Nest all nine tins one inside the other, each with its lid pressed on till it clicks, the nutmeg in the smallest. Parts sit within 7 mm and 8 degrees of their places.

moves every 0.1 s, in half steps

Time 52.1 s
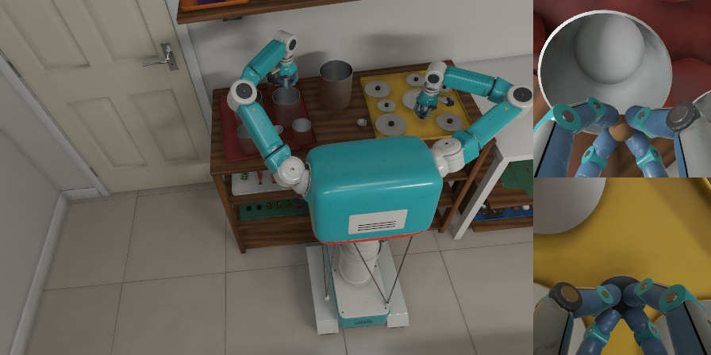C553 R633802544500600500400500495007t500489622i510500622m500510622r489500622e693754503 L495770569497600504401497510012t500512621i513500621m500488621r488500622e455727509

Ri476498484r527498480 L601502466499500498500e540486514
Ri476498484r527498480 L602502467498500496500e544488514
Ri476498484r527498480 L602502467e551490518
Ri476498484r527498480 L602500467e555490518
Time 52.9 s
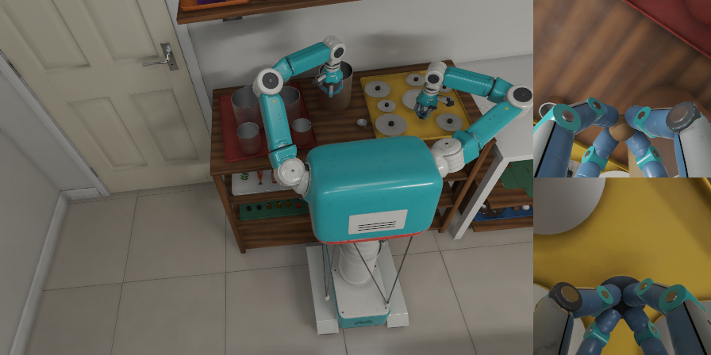C553 R633802544500600500400500495007t500489622i510500622m500510622r489500622e693754503 L539772554499600502401499510012t500512621i513500621m500488621r488500622e479722515

Ri476498484r527498480 L597522467499500498500e570504511
Ri476498484r527498480 L592536470e568512512
Ri476498484r527498480 L586548471e564518514
Ri476498484r527498480 L576564473499500498500e556526516
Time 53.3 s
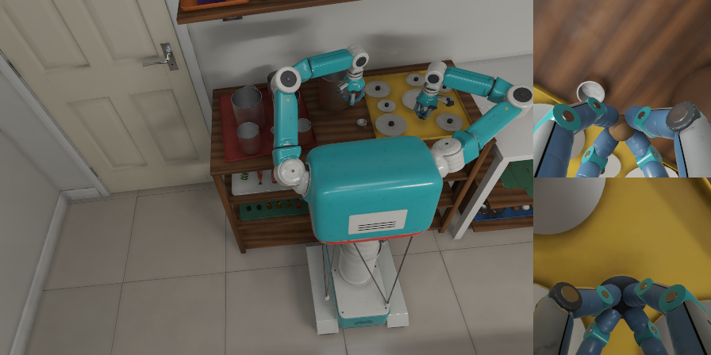C553 R633802544500600500400500495007t500489622i510500622m500510622r489500622e693754503 L559780548499600501401499510012t500512621i513500621m500488621r488500622e494724518

Ri476498484r527498480 L563570479e549530515
Ri476498484r527498480 L544564486e537530513
Ri476498484r527498480 L526548490499500498500e522522509
Ri476498484r527498480 L510522493
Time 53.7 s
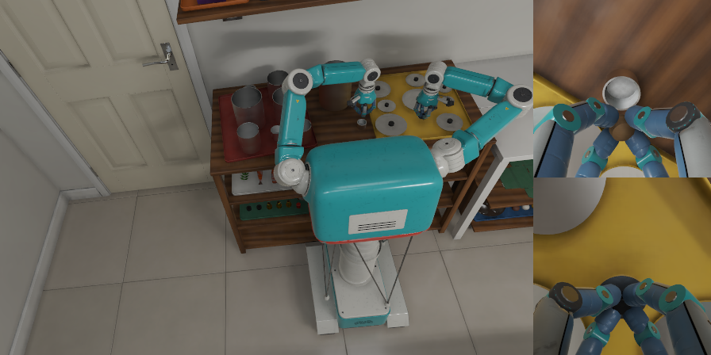C553 R633802544499600500400499495007t500489622i510500622m500510622r489500622e693754503 L570794545500600500400500510012t500512621i513500621m500488621r488500622e503730520

Ri476498484r527498480 Lm500538464r539500461
Ri476498484r527498480
Ri476498484r527498480
Ri476498484r526498480
Ri476498484r526498480 L502500499
Ri476498484r527498480 L500518500
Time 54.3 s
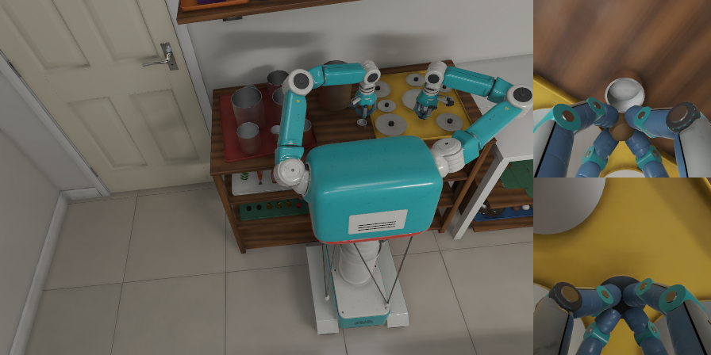C553 R633802544499600500400499495007t500489622i510500622m500510622r489500622e693754503 L570795544500600500401500510012t500512621i513500621m500488621r488500622e503730520

Ri476498484r527498480 L499540503
Ri476498484r527498480 L496546502
Ri476498484r527498480 L497538499
Ri476498484r527498480 L499520498
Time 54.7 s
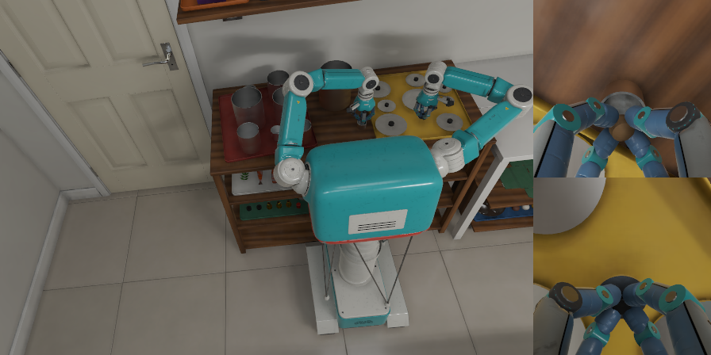C553 R633802544499600500400499495007t500489622i510500622m500510622r489500622e693754503 L570804545500600500400500510012t500512621i513500621m500488621r488500622e503735523

Ri476498484r526498480
Ri476498484r526498480 L501498497
Ri476498484r526498480
Ri476498484m501472479r527498480 Lt500477483i467500473m500534471r535500468
Ri476498484m501472479r527498480 Lt500489494i484500491m500517490r518500489
Ri476498484m501472479r527498480 L500496500t500501500i500500501m500500501r500500501
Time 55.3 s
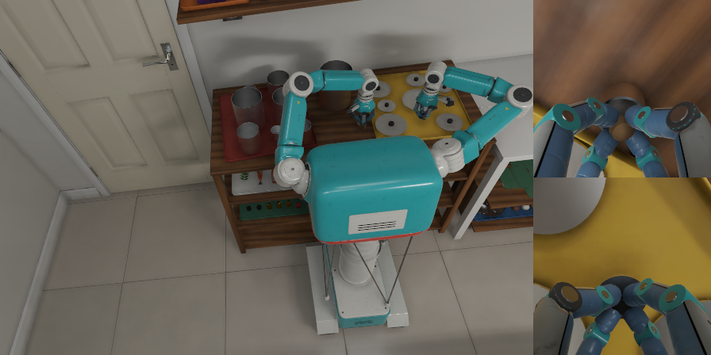C553 R633802544499600500400499495007t500489622i510500622m500510622r489500622e693754503 L570805545500600500401500510012t500513621i513500621m500488622r488500622e503735523

Ri476498484m501472479r526498480 L500494500t500502500i501500500m500498500r498500500
Ri476498484m501472479r526498480 Lt500503500i502500500m500497500r498500500
Ri476498484m501473479r526498480 Lt500503500i503500499m500497499r497500499
Ri476498484m501472479r526498480 Lt500509501i509500500m500490500r489500500
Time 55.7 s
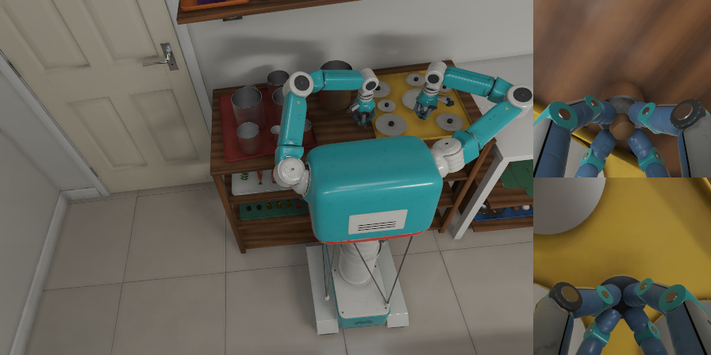C553 R633802544499600500400499495007t500489622i510500622m500510622r489500622e693754503 L570804545500600500401500510019t500516622i516500622m500484622r485500623e503735523

Ri476498484m501472479r527498480 L501482497i510500501r489500500
Ri476498484m501472479r527498480 L501462497i508500501m500492501r491500501
Ri476498484m501472479r527498480 L499454498t500503501i504500501e501476488
Ri476498484m501472479r526498480 L499456498
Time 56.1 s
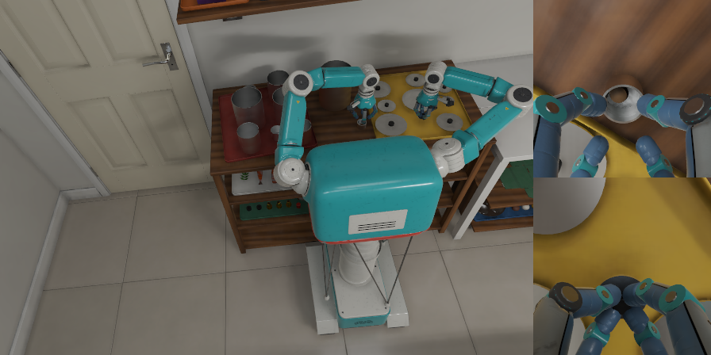C553 R633802544500600500400500495007t500489622i510500622m500510622r489500622e693754503 L570798545500600500401500510036t500524623i525500623m500475623r475500623e503732521

Ri476498484m501472479r526498480 L499470498
Ri476498484m501472479r526498480
Ri476498484m501472479r526498481 L500496500
Ri476498483r526498480
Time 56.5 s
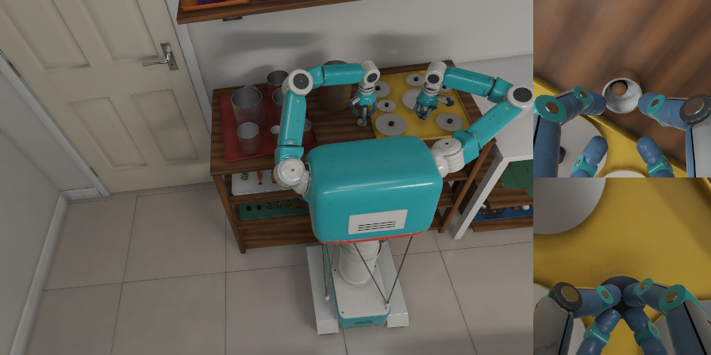C553 R633802544500600500400500495007t500489622i510500622m500510622r489500622e693754503 L570795545500600500401500510037t500525623i525500623m500475623r474500623e503730521

R497498499i476498483r526498480 L499496498t500502500i502500500m500497500r498500500
R477494498i476498484m501472479r526498481 L480484496500498500500t500511500i511500500m500489500r490500500
R448492498t500519486i476498483r527498480 L455466494500496500500t500513500i513500500m500487500r488500500
R419488496i476498483m501472478r527498480 L428454492500494500500
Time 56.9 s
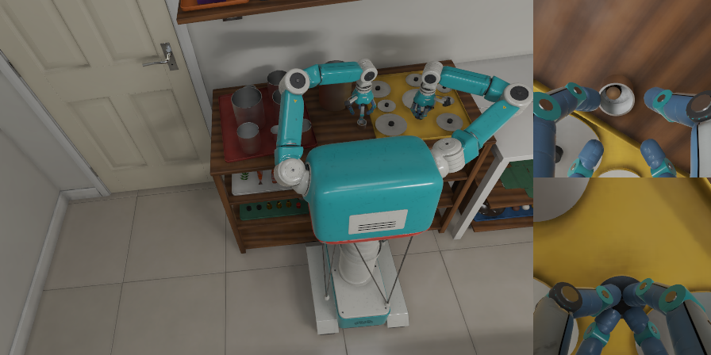C553 R628802544499600500400499495007t500489622i510500622m500510622r489500622e690755508 L565792545500600500400500509053t500534624i532500623m500467623r468500623e498728520

R403486497503500501500i476498483m501472478r527498480e438500569 L411450489501492502500e417464479
R396486496t500520486i475498483m501471478r527498479e427496570 L402454489500492500500e410466474
R394486495i474498482m501471477r528498478e419496567 L398462486500492500500e407476471
R394486495501500502500t500521485i474498481m501470476r529498477 L395468488498492501500e407484466
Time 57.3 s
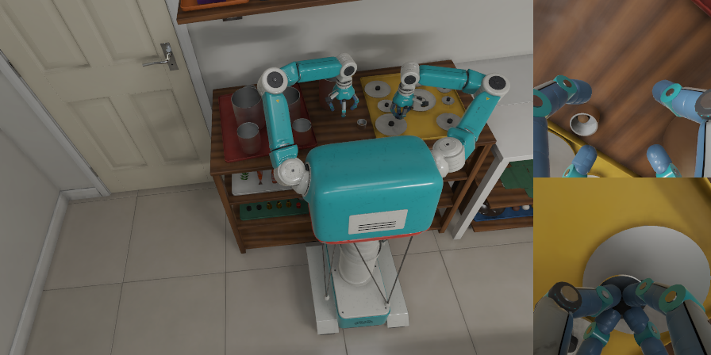C553 R605800544499600501400499495007t500490621i510500622m500510622r489500622e674755523 L545783543501600501400501503063t500538623i538500623m500462623r462500623e478722515

R396486496i474498481m501470476r529498477 L396472489498492501500
R396486496501500502500i474498481m501470476r529498477 L397472487501492502500
R396486496502500504500i474498481m501470476r528498477 L395474488501492502500
R410488496i474498481m501470476r528498477 L395474488500494500500e419502450
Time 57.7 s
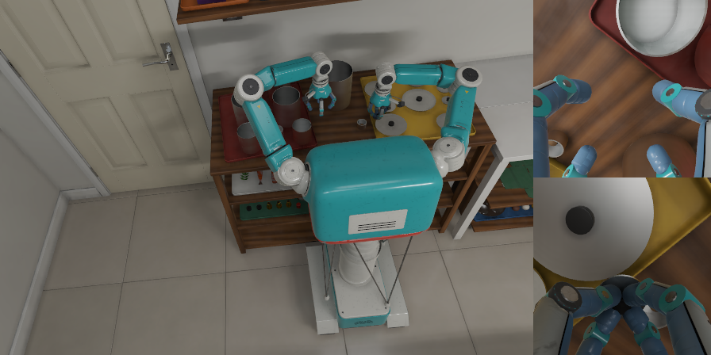C553 R582797544498600501400498495007t500490621i510500622m500510622r489500622e654754534 L522777541500600501400500497064t500538623i538500623m500462623r462500623e458721507

R429490496i474498481m501470476r528498478 L395476488498494501500e423504445
R459492497i474498481m501470476r528498478 L395480488498492501500e427510444
R486496498i474498481m501470476r528498478 L393488489500492500500
R499498498i474498481m501470476r528498478 L393492489501492502500
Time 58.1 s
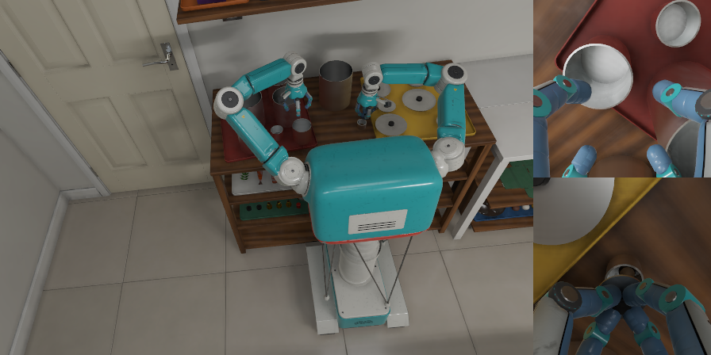C553 R572796544498600502400498495007t500490621i510500622m500510622r490500622e645753537 L501774539501600500400501492064t500538623i538500623m500462623r462500623e441723494

Ri474498481m501470476r528498478 L395496488501492502500
Ri474498481m501470476r528498478 L413524488501492502500
Ri474498481m501470476r528498478 L436556490498492501500
Ri474498481m501470476r528498478 L465570496498494501500e477524484
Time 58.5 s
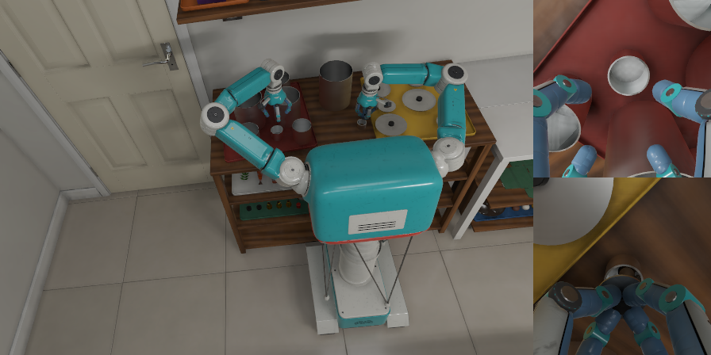C553 R572796544497600502400497495007t500490621i510500622m500510622r490500622e645753537 L479780537500600500401500485064t500538623i538500623m500462623r462500623e430731485

Ri474498481m501470476r528498478 L488564497e489514496
Ri474498481m501470476r528498478 L499540498
Ri474498481m501470476r528498478
Ri474498481m501470476r528498478
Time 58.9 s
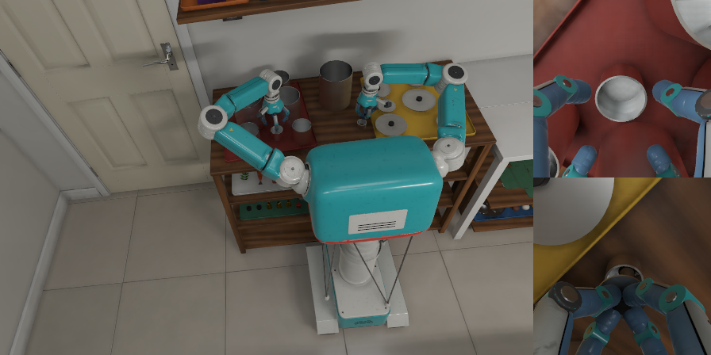C553 R572796544497600502400497495007t500490621i510500622m500510622r490500622e645753537 L477789537500600500401500484064t500538623i538500623m500462623r462500623e428733485

Ri474498481m501470476r528498478 L501496497
R501498497i474498481m501470476r528498478 L501498497
R501514497501500502500i474498481m501470476r528498478 L502512499
R500534496498500505500i474498481m501470476r528498478 L504530503
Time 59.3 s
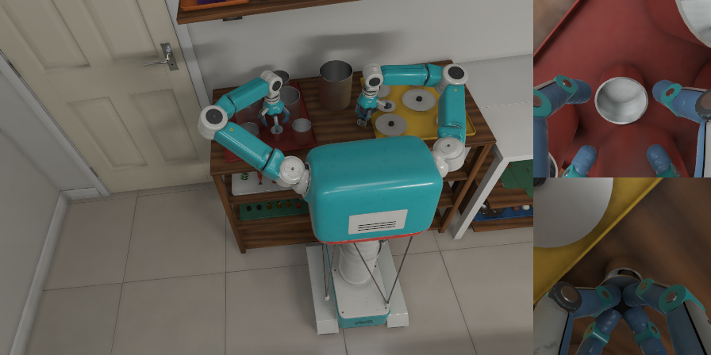C553 R572799543496600502400497495007t500490621i510500622m500510622r490500622e645753537 L478792537500600500401500484064t500538623i538500623m500462623r462500623e428733485

R498542496498500505500i474498481m501470476r528498478 L504546503
R499536498498500505500i474498481m501470475r528498478 L503554501
R499526498i474498481m501470475r528498478 L502546499502500499500
R501520497i470500475m500469474r530500475 L501532497
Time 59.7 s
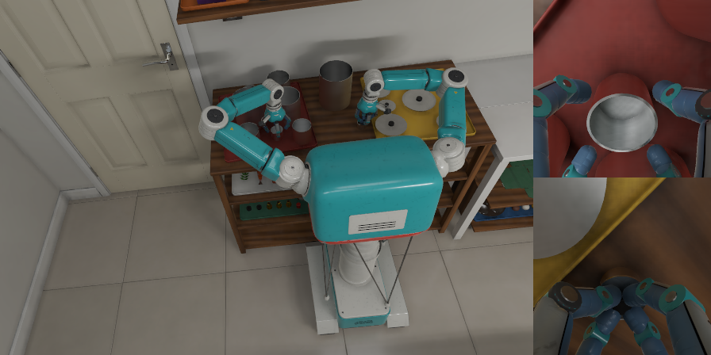C553 R572804543493600501400493495007t500490621i510500622m500510622r490500622e647758537 L478802538500600500401500484064t500538623i538500623m500462623r462500623e428736487

R499526498500500496500t500524482i466500470m500465469r534500470 L502518499
R499534498498498492500t500526479i464500465m500463464r536500465
R499540498498498490500t500527477i463500462m500462461r538500462
R499544498496500491500i463500463 L498498501
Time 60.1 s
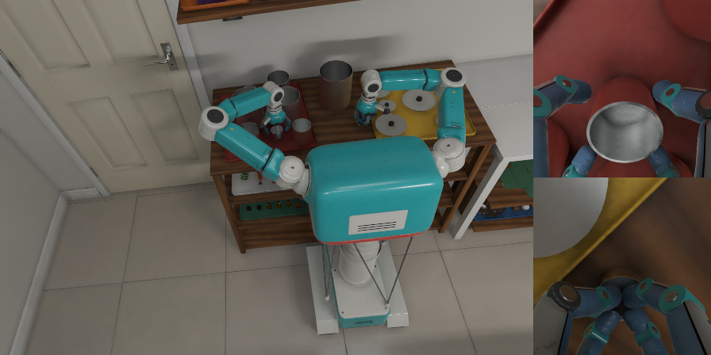C553 R572804543497600502400497494007t500490620i510500621m500510621r490500621e645758538 L478804537500600501401500484064t500538623i538500623m500462623r462500623e428737488

R499532498497500493500t500527478m500462462
R502512499r537500463
R499500503499500503500 L501498502
hold
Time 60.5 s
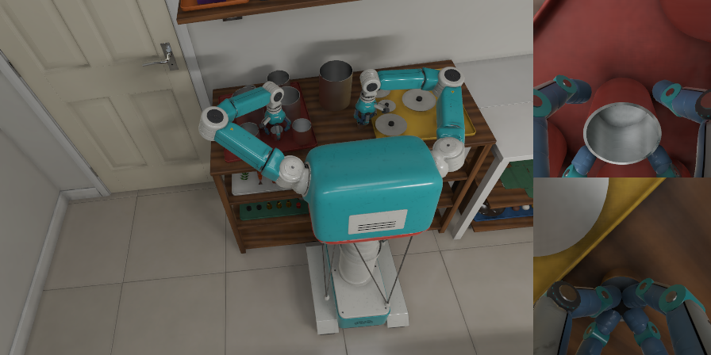C553 R572804544498600501400498495007t500490620i509500621m500510621r490500621e644758538 L478804538500600500401500484064t500538623i538500623m500462623r462500623e428737488

hold
hold
L500498500
R502498499 Lt500491500i492500500m500508500r509500500
R502492499 L500500500t500487500i488500500m500512500r512500500
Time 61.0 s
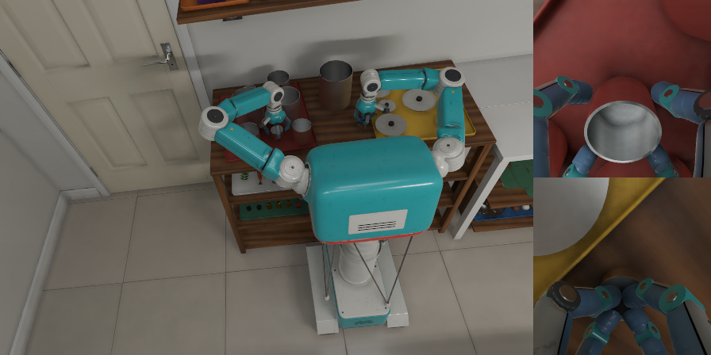C553 R572804544498600501400498495007t500490620i509500621m500510621r490500621e644758538 L478804538500600500401500484061t500537624i537500623m500463623r463500623e428737488

R502482499 Li488500500m500512500r512500500
R500468500500500504500t500523483i468500471m500467470r533500471 Lt500495498i493500498m500507498r507500498
R496462502501500506500t500520487i472500478m500471477r529500478 Lt500483492i476500489m500525489r525500488
R493462503500500504500 Lt500471484i461500476m500540476r540500475
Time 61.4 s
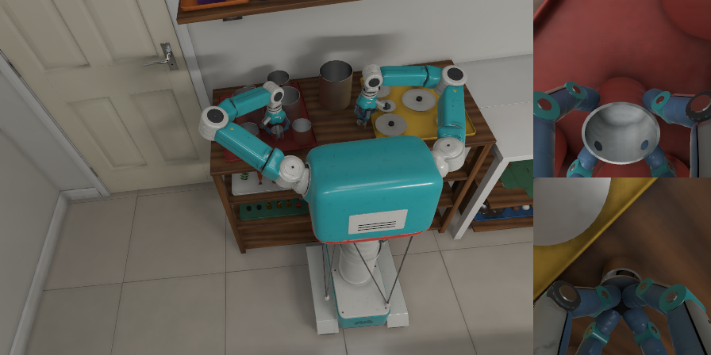C553 R571798544495600501400495495007t500489621i510500621m500510621r489500622e645755537 L478804538500600500401500484047t500529623i530500623m500469623r471500623e428737488

R493472503499500503500r529500477 L499490498t500467480i456500469m500545469r544500468
R496486500499500503500 L499476498
L501450497i457500471m500544470
L501418497r543500470
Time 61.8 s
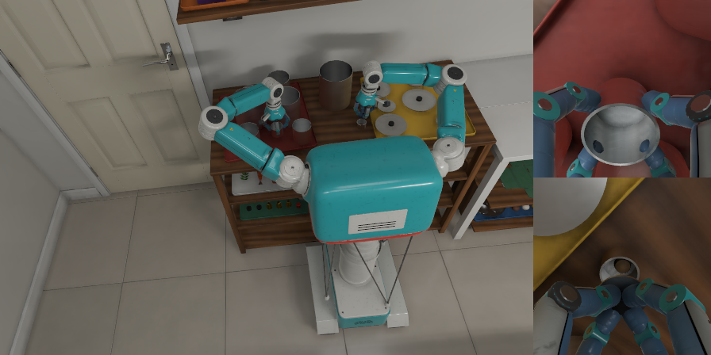C553 R570796545493600501400494495007t500489621i510500621m500510621r489500622e645754537 L478799538500600500401500484045t500528622i530500622m500470622r471500622e428736487

L510404493
L529408486e516466497
L553432473e525464506
L581464460e531468519
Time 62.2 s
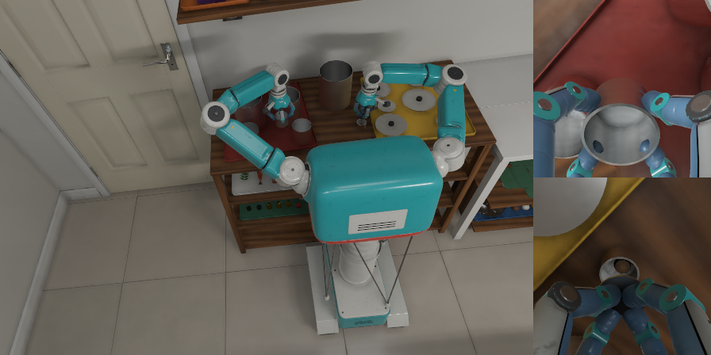C553 R571796545494600501400494495007t500489621i510500621m500510621r489500622e645754537 L487780533500600501401500484045t500528622i530500622m500470622r471500622e431729486

L585488455e532474527
L574494461e531476523
L549496473
L523498487
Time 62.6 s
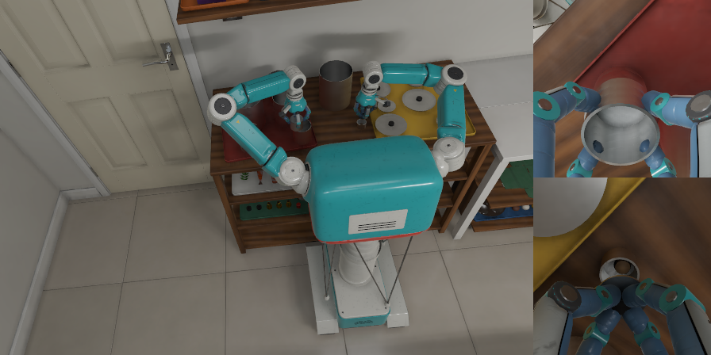C553 R571796545494600501400494495007t500489621i510500621m500510621r489500622e645754537 L500779526500600501401500484045t500528622i530500622m500470622r471500622e437724490

hold
hold
hold
R500518500499500498500
R498536501498500496500
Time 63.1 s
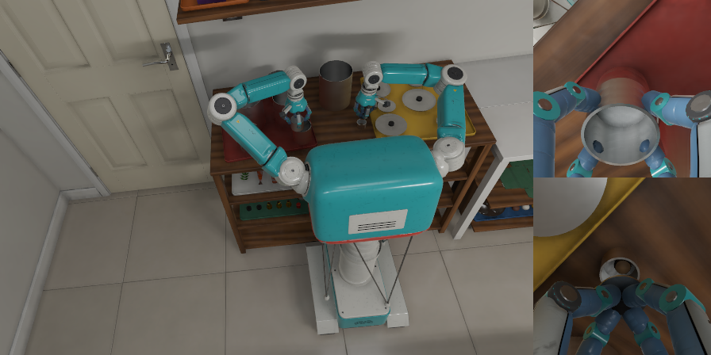C553 R571797545494600500400494495007t500489621i510500621m500510621r489500622e644755537 L500780526500600500401500484045t500528622i530500622m500470622r471500622e438724491

R498538501
R499528498499500498500
R499520498
R499516498501500497500
